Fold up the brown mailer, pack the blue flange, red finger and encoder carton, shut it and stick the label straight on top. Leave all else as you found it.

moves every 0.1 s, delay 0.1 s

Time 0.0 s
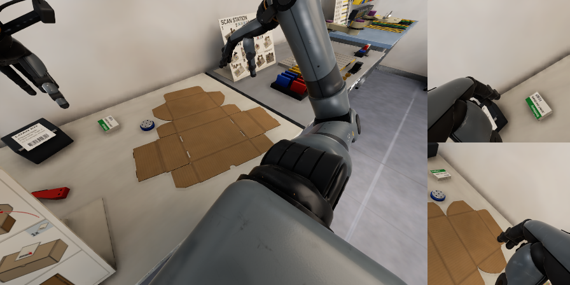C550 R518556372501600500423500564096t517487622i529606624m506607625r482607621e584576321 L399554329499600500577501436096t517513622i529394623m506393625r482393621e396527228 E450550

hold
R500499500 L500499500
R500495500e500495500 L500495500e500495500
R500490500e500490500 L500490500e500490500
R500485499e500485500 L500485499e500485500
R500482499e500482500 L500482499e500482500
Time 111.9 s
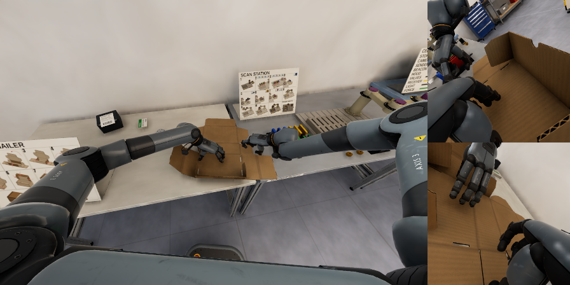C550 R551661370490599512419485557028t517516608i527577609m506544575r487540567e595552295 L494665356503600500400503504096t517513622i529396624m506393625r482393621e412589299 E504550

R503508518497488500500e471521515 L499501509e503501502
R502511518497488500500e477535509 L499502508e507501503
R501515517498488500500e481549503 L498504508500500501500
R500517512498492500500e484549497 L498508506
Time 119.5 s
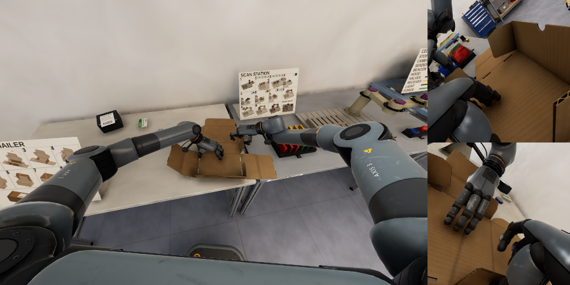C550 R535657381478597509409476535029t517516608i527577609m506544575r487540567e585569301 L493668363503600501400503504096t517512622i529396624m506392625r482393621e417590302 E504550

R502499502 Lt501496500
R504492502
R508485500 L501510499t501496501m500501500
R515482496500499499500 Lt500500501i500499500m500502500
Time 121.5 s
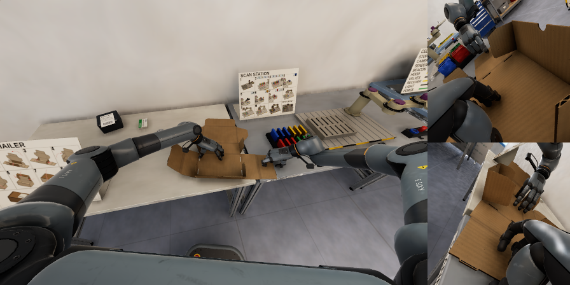C550 R575671350488599502402488517028t518516607i527577609m506544575r487540567e606567286 L494668362503600501400503504096t517513622i529396624m506394624r482393621e417590302 E504550

hold
hold
L498510500i500498499
R497506499 L498511500
R493506499 L499512500
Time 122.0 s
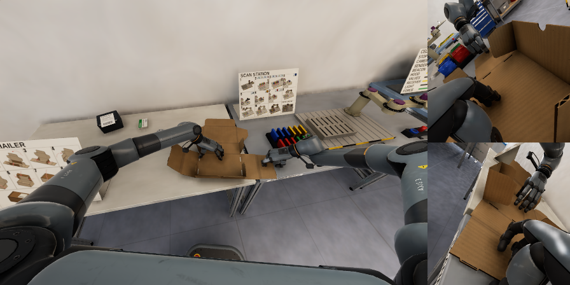C550 R575671350490599502402489517028t517516607i527577609m506544575r487540567e606567286 L494668363503600501400503504096t517513622i529397624m506394624r482393621e417590302 E504550

R490507500
R491507501
R493506501 Lt500492503i501500500m500501501
R495506501 Lt500480505i500507502m500505502
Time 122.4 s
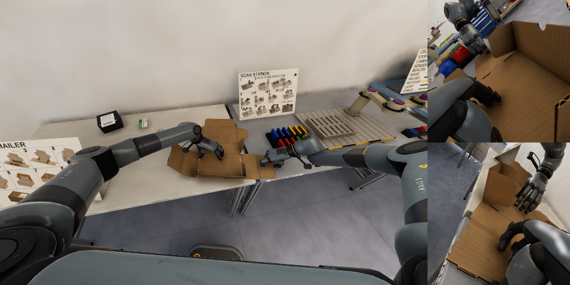C550 R573671350490599502402490517029t517515608i527577609m506544575r487540567e605567287 L494668363504600501400504504096t517513621i529398625m506394624r482393621e417590302 E504550

R495505501 Lt501469505i499513503m500508502
R495503501 Lt500478505i500506502m500506502
R495501501 Lt501488503i500499500m500504501
L499513499t501495501i501495498m500502500
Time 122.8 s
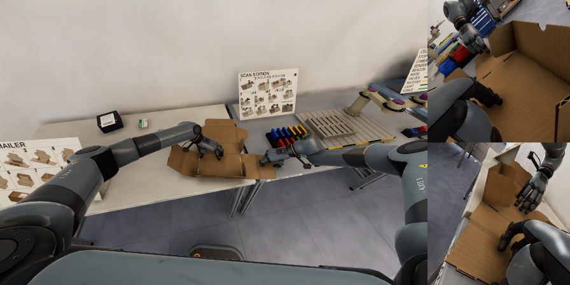C550 R572671350490599502402489517030t517514608i527577609m506544575r487540567e605566287 L493668363502600501400502504089t516506624i528405627m506395625r482393621e417590302 E504550

R496500501t501502500 Lt501498500i501494498m500501500
Lt500499500i501493498
Rt502503499 Lt501500500i501492498m500500501
Lt500501500i501492498m500499501
